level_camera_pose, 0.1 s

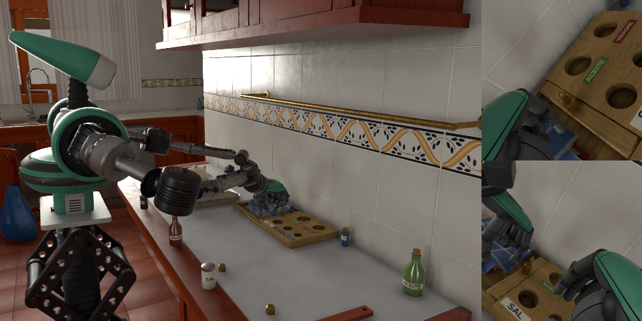R 101 472 1309, 12 93 36, 69 -34 64, 28, tips 15 25 124, 21 68 126, 4 69 125, -13 69 122, -28 70 109. L 102 544 1470, -2 100 -9, -100 -2 -2, 23, tips 15 -21 124, 15 -73 125, 7 -44 74, -10 -40 66, -22 -39 60. Base. Camera 591, 0 23 97, 100 1 0
R525618577512593536569466564028t500500500i500500500m500500500r500500500l500500500 L525636617498600491400498498023t500500500i500500500m500500500r500500500l500500500 B500500500

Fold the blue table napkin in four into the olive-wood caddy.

Rr500499500 Lt500501500l500500499
